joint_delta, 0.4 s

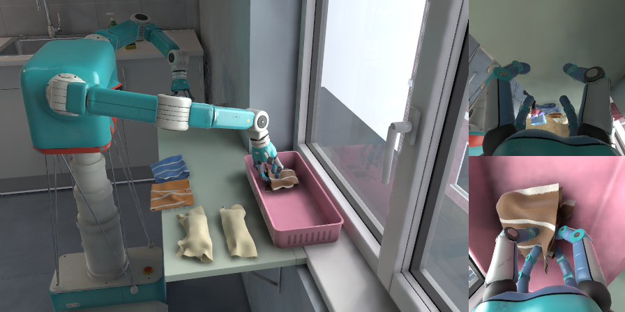R joints 82 44 -91 60 90 -57 -104, 646 -276 36, 27 2 -96, -73 65 -20, 32, tips 0 -25 123, 20 0 122, 0 21 122, -22 0 123. L joints 75 80 -84 125 -81 54 87, 371 246 89, -1 -35 -94, 85 49 -19, 69, tips 0 41 123, 42 0 123, 0 -41 123, -41 0 123. Torso joints 389. Base. Camera 354 -1494 768, 12 88 -47, 99 -14 -1

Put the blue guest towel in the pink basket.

R501494504486513482486519t500493500i511500500m500511500r491500500 L500500500500500500500501t500500500i500500500m500500500r500500500 B500500500
